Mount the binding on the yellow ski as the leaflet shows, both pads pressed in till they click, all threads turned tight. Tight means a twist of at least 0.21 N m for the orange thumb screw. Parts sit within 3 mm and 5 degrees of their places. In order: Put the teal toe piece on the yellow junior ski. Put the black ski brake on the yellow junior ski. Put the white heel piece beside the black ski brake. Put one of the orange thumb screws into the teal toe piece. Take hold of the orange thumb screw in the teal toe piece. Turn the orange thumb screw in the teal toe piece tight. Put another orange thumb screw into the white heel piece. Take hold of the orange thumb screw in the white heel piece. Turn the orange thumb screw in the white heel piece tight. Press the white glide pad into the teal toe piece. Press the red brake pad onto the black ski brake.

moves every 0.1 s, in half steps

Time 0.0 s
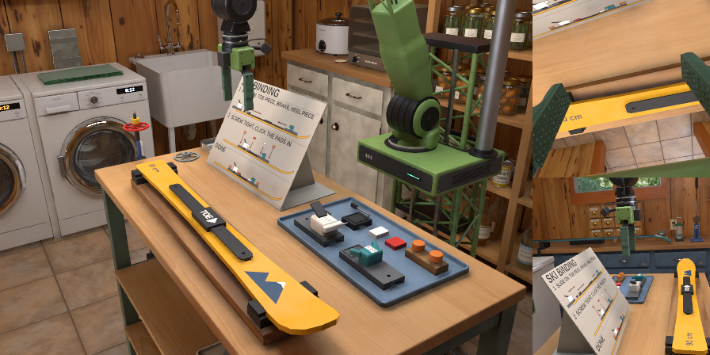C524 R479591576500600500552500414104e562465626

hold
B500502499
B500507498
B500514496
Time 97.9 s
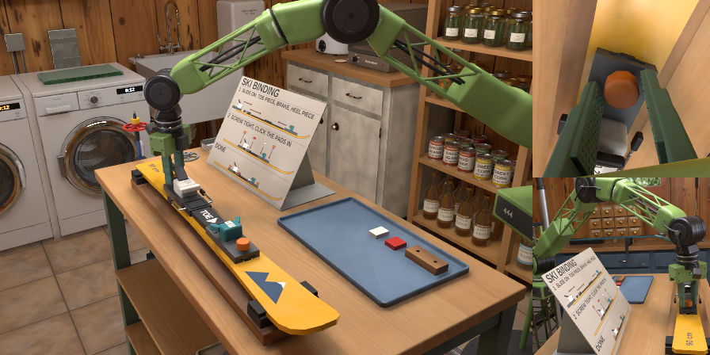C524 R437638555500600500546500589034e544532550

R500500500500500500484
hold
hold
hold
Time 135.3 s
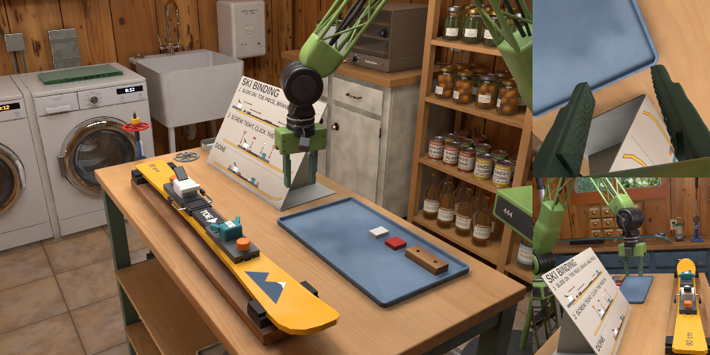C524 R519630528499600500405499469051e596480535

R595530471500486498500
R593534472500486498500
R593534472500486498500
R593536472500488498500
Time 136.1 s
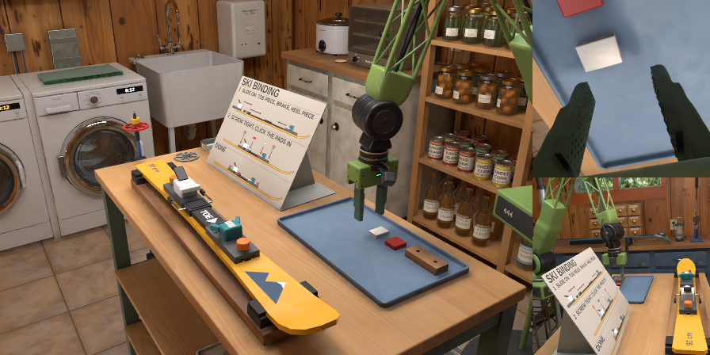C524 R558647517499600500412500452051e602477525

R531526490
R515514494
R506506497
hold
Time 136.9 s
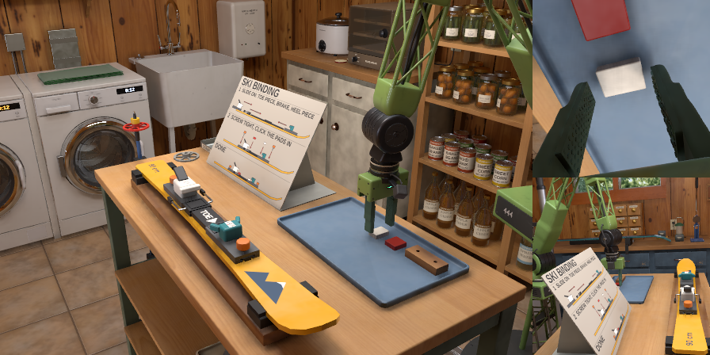C524 R562654515500600500413500450051e597480523

R500522500
R500512500
hold
hold
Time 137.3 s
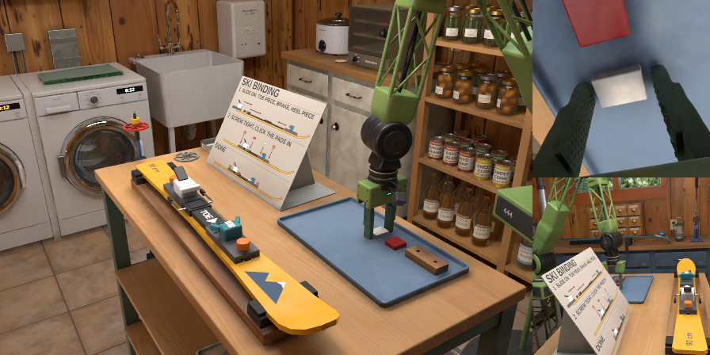C524 R562657515500600500413500450051e594482522

hold
R500500500500500500460
R500500500500500500460
R500500500500500500460
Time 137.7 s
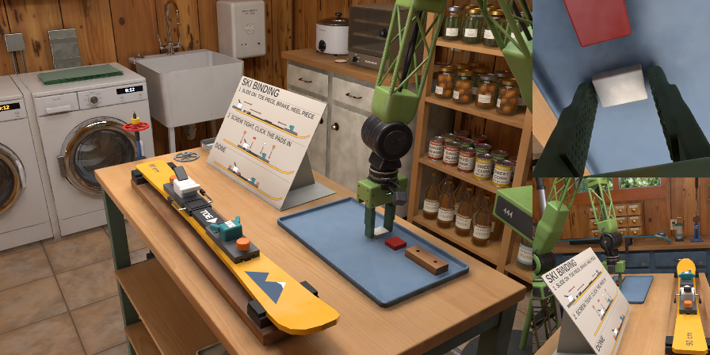C524 R562657515500600500413500450040e594482522

R500500500500500500460
R500498500
R492482499
R482466498
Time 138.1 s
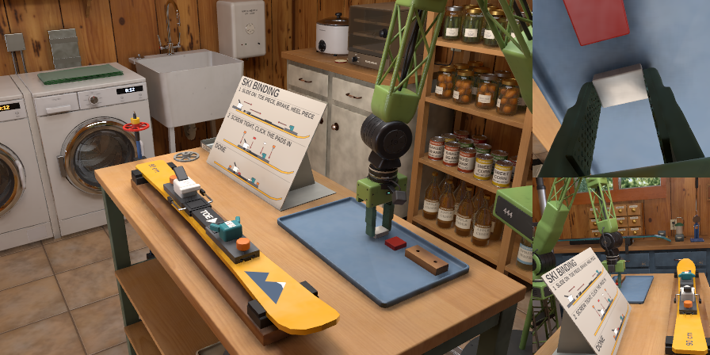C524 R561655515500600500413500450039e596481522

R453456496
R424454492
R406456492
R400460493
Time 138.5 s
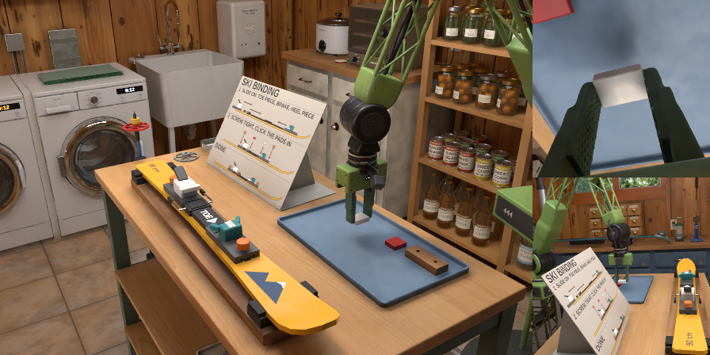C524 R547645514500600500413500450039e599479524

R394468492
R392470492
R392474492
R392478492
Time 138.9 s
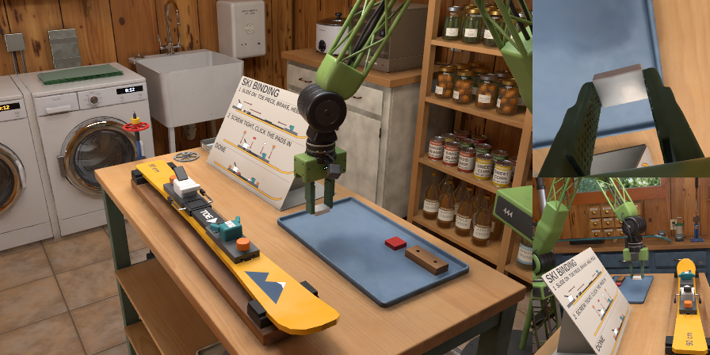C524 R524638512500600500413500450039e593483525

R392480490
R392482490
R390484488
R389488486
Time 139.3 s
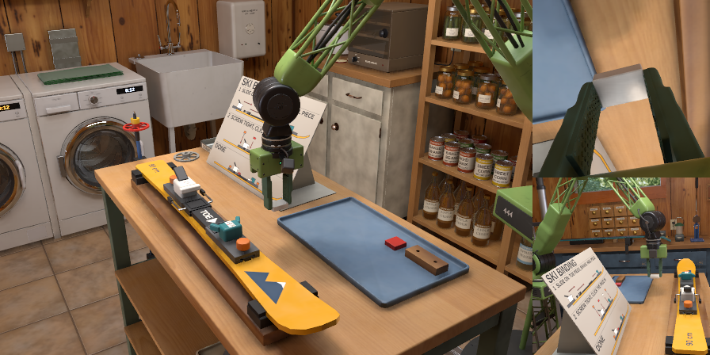C524 R503634510500600500413500450039e582491524

R393492482
R396498475
R406508462
R425516453
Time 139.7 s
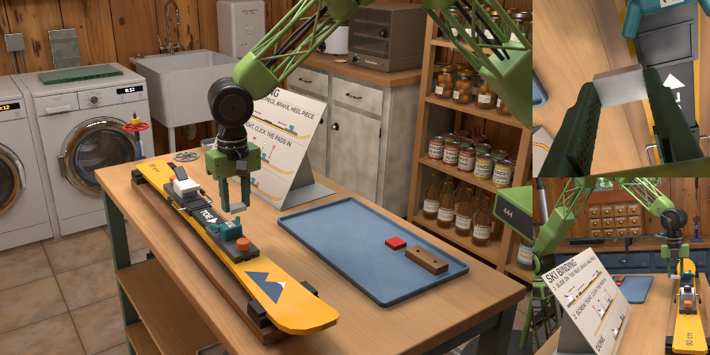C524 R477633504501600500413501450039e569503521

R456518455
R483516466
R496510482
hold
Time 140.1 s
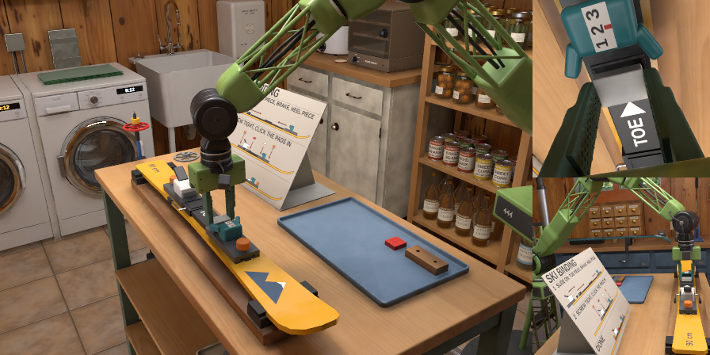C524 R471636496500600500413500450039e565508516

hold
hold
R502504500500502500500
R502508500
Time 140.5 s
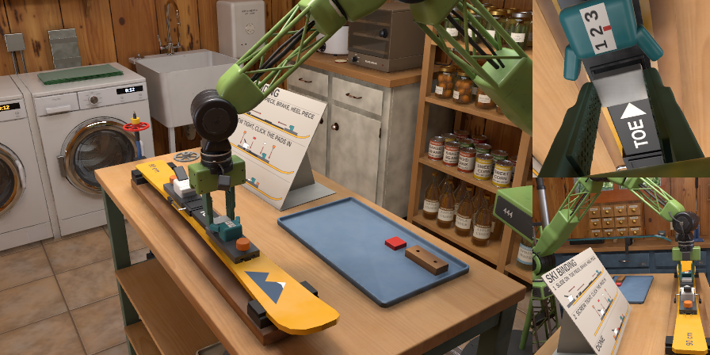C524 R471637496500600500413500451039e565508516

R500510500
R500510500
R500512500
R500514500
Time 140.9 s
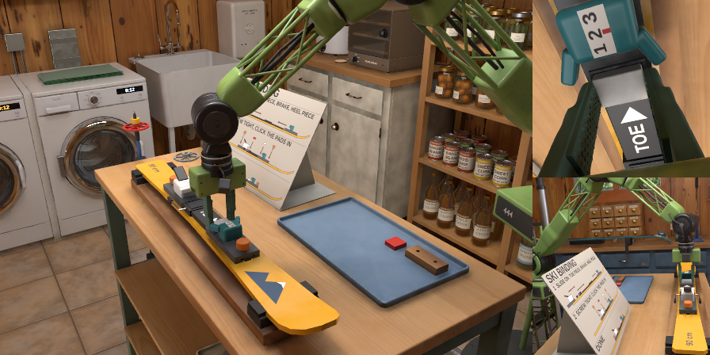C524 R471638496500600500413500451039e564509516

R500518500
R500522500
hold
hold
R502514500
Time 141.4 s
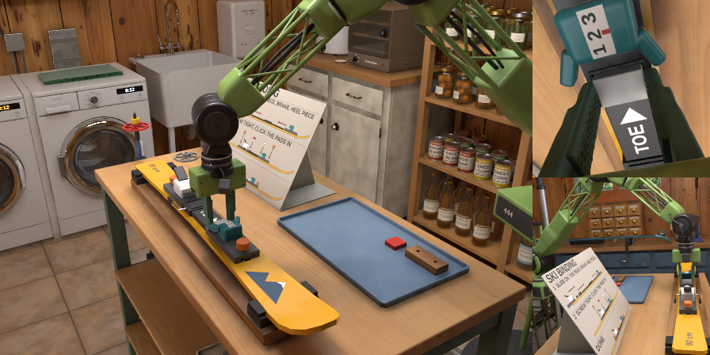C524 R471639496499600500413499451039e564509516

R502508500
R502500500
R502496500
R502494500
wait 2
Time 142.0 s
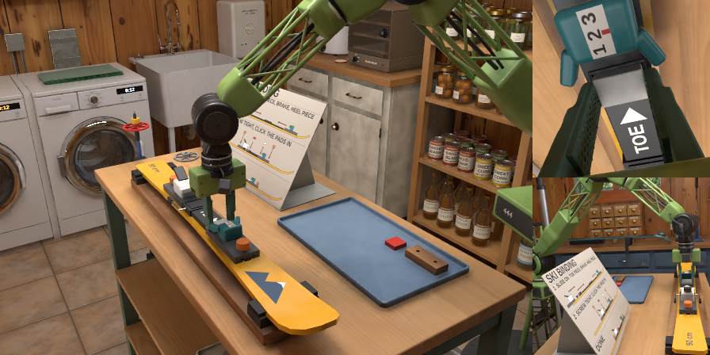C524 R471639496499600500413499451039e564509516

R502494500500500498514
hold
hold
R500498500500500500500
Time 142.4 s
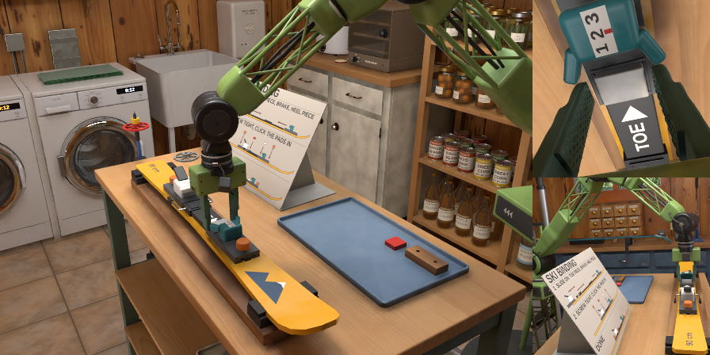C524 R471638496500600500413500451053e565509516

hold
hold
R500490500
R500472500
